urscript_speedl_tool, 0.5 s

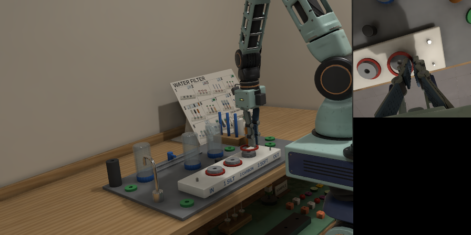R 221 401 1274, 1 100 0, 73 -1 68, 7. Base. Camera 1353, -2 22 97, 99 11 0

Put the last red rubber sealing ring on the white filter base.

speedl(in_tool([0.000, -0.008, 0.004, 0.00, 0.00, 0.00]), a=5)
rq_move(246)
set_base([0.000, 0.000, 0.000])
